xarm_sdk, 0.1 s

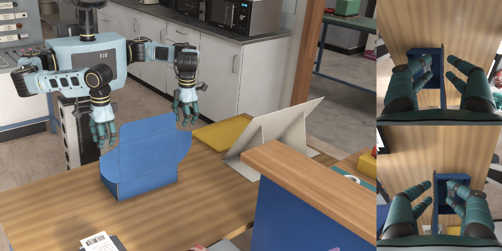R 587 -159 260, -1 0 -100, -100 1 1, 28, tips 19 -22 131, 19 22 131, -19 22 131, -19 -22 131. L 589 158 260, 0 -1 -100, 100 0 0, 28, tips 19 22 131, 19 -22 131, -19 -21 131, -19 21 131. Base. Camera 1657 -552 890, -74 50 -45, 55 84 3
right.set_servo_cartesian([586.7, -159.2, 260.4, 179.5, 0.2, -90.4])
right.set_gripper_position(213)
right.move_thumb(18.6, -22.1, 131.1)
right.move_index(18.6, 22.1, 131.3)
right.move_middle(-18.6, 22.0, 131.1)
right.move_ring(-18.6, -22.1, 131.0)
left.set_servo_cartesian([589.5, 158.4, 260.2, -180.0, 0.3, 89.8])
left.set_gripper_position(211)
left.move_thumb(18.6, 22.1, 131.0)
left.move_index(18.6, -21.8, 131.1)
left.move_middle(-18.6, -21.4, 131.0)
left.move_ring(-18.6, 21.5, 130.8)
base.move(0.0, 0.0, 0.0)

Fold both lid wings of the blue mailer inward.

right.set_servo_cartesian([598.9, -158.9, 258.9, 180.6, -0.1, -90.3])
right.set_gripper_position(216)
right.move_thumb(18.6, -22.2, 131.2)
right.move_index(18.6, 22.5, 131.2)
right.move_middle(-18.6, 22.2, 131.5)
right.move_ring(-18.6, -21.5, 131.3)
left.set_servo_cartesian([599.2, 157.2, 258.9, -180.9, 0.0, 89.8])
left.set_gripper_position(212)
left.move_thumb(18.5, 22.3, 131.0)
left.move_index(18.6, -21.7, 131.5)
left.move_middle(-18.6, -21.6, 131.3)
left.move_ring(-18.6, 22.4, 131.2)
base.move(0.0, 0.1, 0.0)
